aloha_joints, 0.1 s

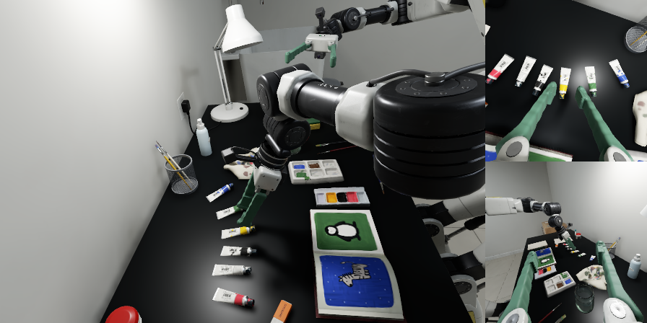R joints 46 73 -20 120 -20 32 -117, 536 -242 295, 33 94 -7, 94 -32 5, 124. L joints 119 23 -97 87 -73 -27 -20, 709 180 67, 42 6 -91, 14 -99 0, 42. Torso joints 354. Camera 597 687 582, 16 -80 -58, -99 -12 -11
[2.078, 0.397, -1.687, 1.519, -1.278, -0.475, -0.350, 0.34, 0.801, 1.268, -0.341, 2.089, -0.347, 0.564, -2.041, 1.00, 0.354]

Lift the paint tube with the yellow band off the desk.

[2.064, 0.396, -1.692, 1.496, -1.253, -0.480, -0.377, 0.34, 0.802, 1.268, -0.342, 2.088, -0.348, 0.564, -2.041, 1.00, 0.354]
